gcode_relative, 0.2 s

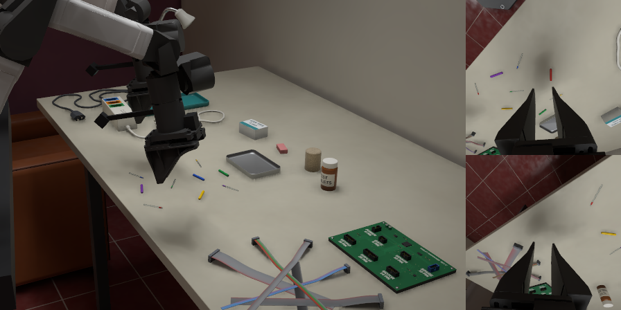R 444 -208 126, 16 -14 -98, 48 88 -5, 26. L 460 117 128, 16 -6 -99, 41 91 1, 26. Camera 225 -1355 680, 28 87 -40, 95 -30 1

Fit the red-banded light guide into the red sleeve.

T1 G91 G1 X7.3 Y40.1 Z-22.0 A0.5 B-2.3 C-3.0 S26.0
T2 G91 G1 X17.5 Y-5.1 Z-26.7 A0.0 B-1.0 C-2.4 S26.2
